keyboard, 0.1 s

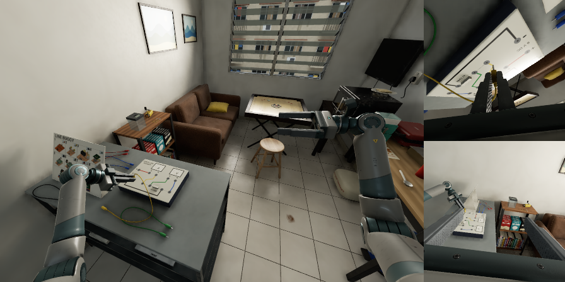R 279 296 536, -92 16 36, 37 -2 93, 128. L -435 646 547, 41 72 55, -61 -24 76, 11. Base. Camera 768, 0 59 81, 100 0 0

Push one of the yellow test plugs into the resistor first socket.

L> d5 f5 w3 k1 q1 l4 x10
